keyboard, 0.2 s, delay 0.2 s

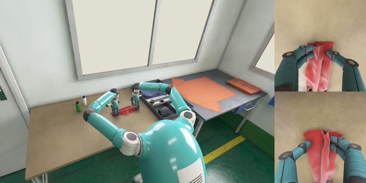R 49 909 1102, 0 100 0, 52 0 -85, 49, tips 0 -34 145, 12 33 146, -12 33 147. L -131 909 991, 0 100 1, -52 -1 85, 34, tips 0 26 145, 12 -25 146, -12 -25 146. Base. Camera 1727, 5 55 83, 100 -8 0

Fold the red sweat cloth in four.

R> s2 z7 thumb 0 -2 0 index 0 3 1 middle 0 3 0 L> d1 s2 z10 thumb 0 1 0 index 0 -3 0 middle 0 -3 0
